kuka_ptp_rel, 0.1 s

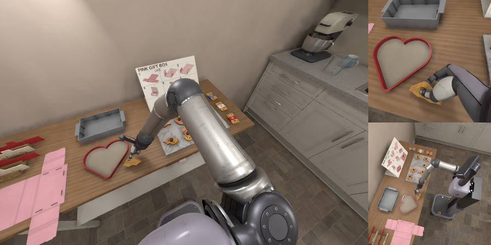R joints 114 -3 26 96 40 -4 7, 461 114 54, -34 71 -61, 77 -16 -61, 5, tips 12 26 104, 14 50 106, 6 38 53, -8 36 46. Torso joints 845. Base. Camera 120 -31 661, 56 -26 -79, -42 -91 0

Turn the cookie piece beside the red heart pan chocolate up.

PTP_REL {A1 -2.24, A2 3.83, A3 3.22, A4 3.51, A5 -6.45, A6 8.48, A7 -1.49}
GRIP(0.0)
